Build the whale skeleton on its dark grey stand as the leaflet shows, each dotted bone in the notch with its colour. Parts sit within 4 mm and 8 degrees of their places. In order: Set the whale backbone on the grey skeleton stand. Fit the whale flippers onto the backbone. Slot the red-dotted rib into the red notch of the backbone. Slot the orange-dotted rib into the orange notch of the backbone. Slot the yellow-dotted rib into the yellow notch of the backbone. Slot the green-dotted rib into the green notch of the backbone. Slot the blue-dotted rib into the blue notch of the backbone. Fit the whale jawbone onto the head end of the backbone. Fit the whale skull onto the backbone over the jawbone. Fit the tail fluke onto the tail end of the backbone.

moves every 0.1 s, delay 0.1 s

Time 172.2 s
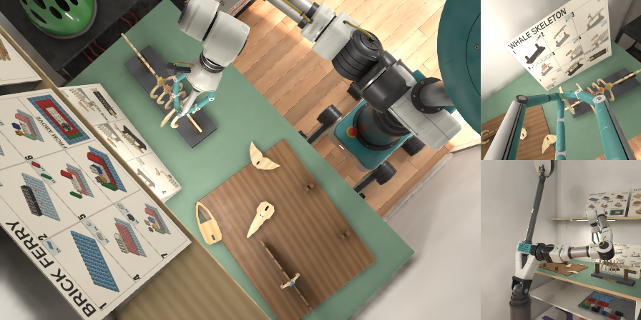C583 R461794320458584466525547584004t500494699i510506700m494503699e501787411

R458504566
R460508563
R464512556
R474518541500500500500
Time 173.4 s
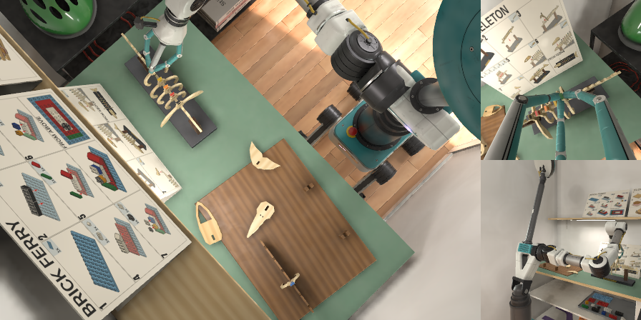C583 R440816352458584466526547584004t500494699i510506700m494503699e519805432

hold
hold
hold
R502499499503501502500
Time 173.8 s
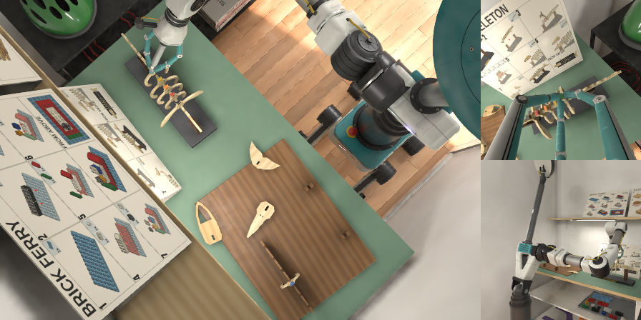C583 R440816352458584466525547584004t500494699i510506700m494503699e519806432

R502501499505502504500
R502504498
R502506499
R502509500
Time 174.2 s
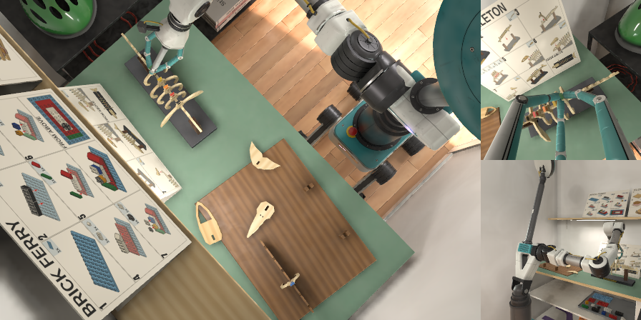C583 R440817351455584470525544586004t500494699i510506700m494503699e519805432

R501510500
R501509500
R501509500
R502508500
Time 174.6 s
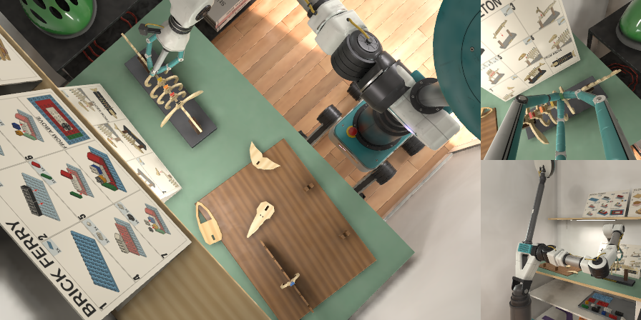C583 R440821352455584470525544586004t500494699i510506700m494503699e520806433

R502507500
R502506500
R501505500i490493496m503501500
R501503500t500503499i492494497m502501500
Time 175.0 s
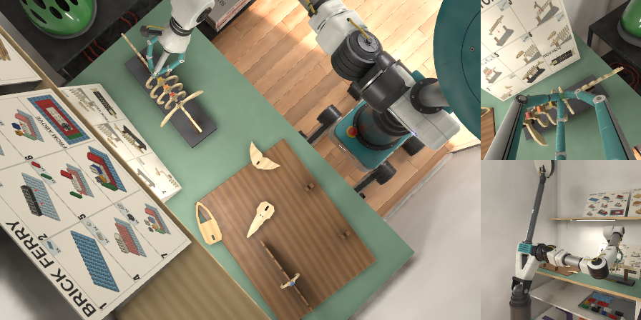C583 R440824352455584470525544586004t500494699i510506700m494503699e522807434

hold
hold
hold
Rt500502499i494495497
Rt500501500i498498499m501500500
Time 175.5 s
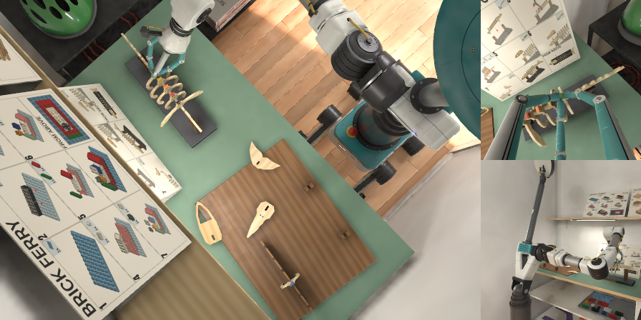C583 R440825352455584470525544586004t500494699i510506700m494503699e522807434

Rt500499500i501500500m499500500
Rt500499500i501501500m499501500
Rt500498500i501501500m498502500
Rt500497500i502501500m498502500
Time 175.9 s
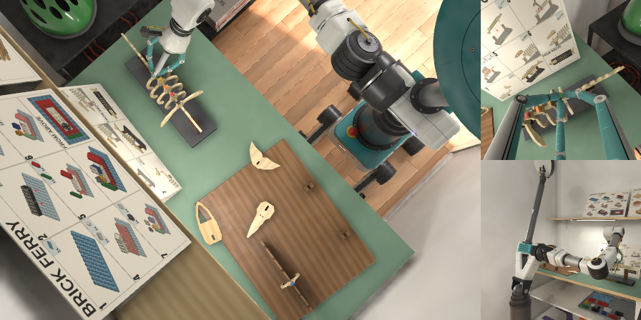C583 R440825352455584470525544586006t500493699i511507701m493503699e522807434

Rt500493500i504502500m495503500
Rt500493500i503502499m495504500
Ri501501499
Ri500500499
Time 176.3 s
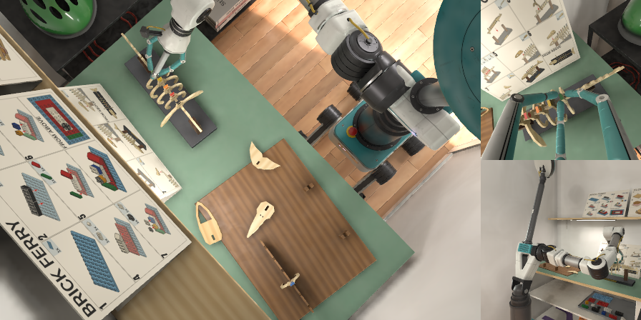C583 R440825352455584470525544586018t500485699i515509700m488507699e522807434

R502497500
R502489500e494502497
R502480499e491499495
R503473497e488495492
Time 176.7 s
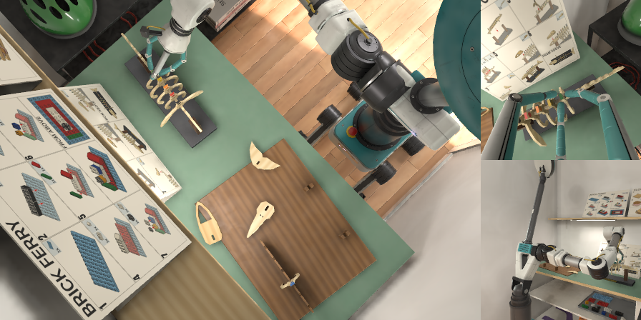C583 R440824352455584470525544586020t500484699i514509699m486508699e522807434

R505470494t500499500m499500500e487492491
R514472483
R522476469
R533481454
